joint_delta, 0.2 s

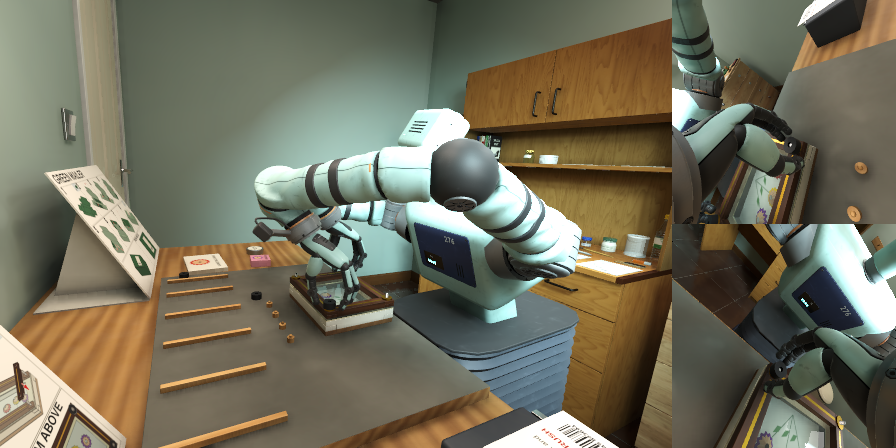R joints 109 44 -63 101 -91 127 47, 411 -46 895, 0 0 -100, -100 6 0, 34, tips 13 16 105, 21 63 105, 5 63 106. L joints 134 43 -104 79 -105 146 -36, 523 118 897, 0 0 -100, 82 -58 0, 34, tips 13 -16 104, 20 -63 105, 5 -63 105. Torso joints 85. Base. Camera 749 594 1131, -43 -88 -19, -90 43 5

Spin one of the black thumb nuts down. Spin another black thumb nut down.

R599458388471440621171501t500500500i500500500m500501500 L402544630474536493769501t500501500i500500500m500500500 B500500500
